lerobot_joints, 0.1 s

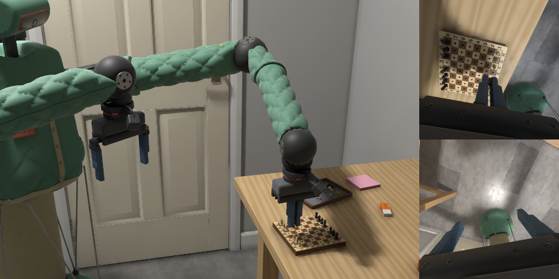R joints 102 34 -83 114 -75 98 -98, 640 -26 256, 0 0 -100, 0 -100 0, 110. L joints 107 45 -117 89 102 -75 12, 872 322 56, 0 0 -100, -47 -88 0, 6. Torso joints 534. Camera 1473 -569 720, -66 65 -38, 71 71 -1
{"right_j1.pos": 102.4, "right_j2.pos": 33.6, "right_j3.pos": -82.9, "right_j4.pos": 114.4, "right_j5.pos": -75.1, "right_j6.pos": 98.2, "right_j7.pos": -97.5, "right_grip.pos": 100, "left_j1.pos": 107.4, "left_j2.pos": 45.0, "left_j3.pos": -117.4, "left_j4.pos": 89.0, "left_j5.pos": 102.4, "left_j6.pos": -75.0, "left_j7.pos": 11.8, "left_grip.pos": 5, "t1.pos": 533.9}

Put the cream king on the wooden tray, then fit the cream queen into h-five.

{"right_j1.pos": 102.4, "right_j2.pos": 33.6, "right_j3.pos": -82.9, "right_j4.pos": 114.3, "right_j5.pos": -75.2, "right_j6.pos": 98.2, "right_j7.pos": -97.6, "right_grip.pos": 100, "left_j1.pos": 106.4, "left_j2.pos": 42.6, "left_j3.pos": -117.0, "left_j4.pos": 82.6, "left_j5.pos": 103.8, "left_j6.pos": -75.8, "left_j7.pos": 7.8, "left_grip.pos": 0, "t1.pos": 534.4}
